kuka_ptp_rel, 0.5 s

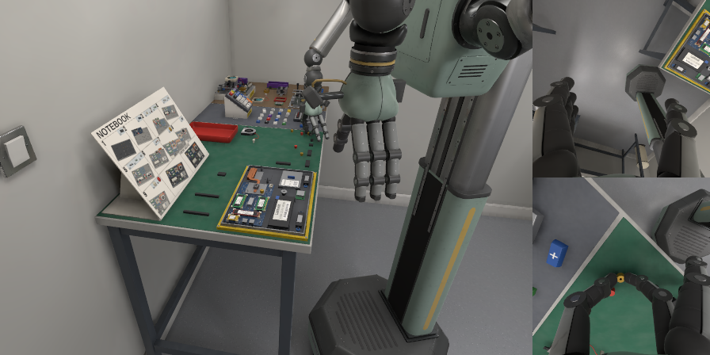R joints 71 101 -125 113 -38 -15 -21, 198 -530 18, 0 -1 -100, -41 91 -1, 8, tips 0 -14 145, 23 92 138, 0 11 147, -23 92 138. L joints 150 65 -139 128 -83 22 -126, 396 360 360, 0 0 -100, 1 -100 0, 126, tips 0 76 145, 23 -74 147, 0 -74 147, -23 -74 147. Torso joints 889. Base. Camera 615 798 620, -14 -84 -52, -99 17 0

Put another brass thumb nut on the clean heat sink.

R: PTP_REL {A1 0.38, A2 3.98, A3 4.54, A4 3.33, A5 -5.36, A6 -0.02, A7 0.00}
R: GRIP(0.0)
R: SET_index({index_x 0.0, index_y -1.7, index_z 1.5})
R: SET_ring({ring_x 0.0, ring_y -7.0, ring_z 4.1})
L: PTP_REL {A1 0.07, A2 0.10, A3 -0.02, A4 0.07, A5 -0.06, A6 -0.03, A7 -0.01}
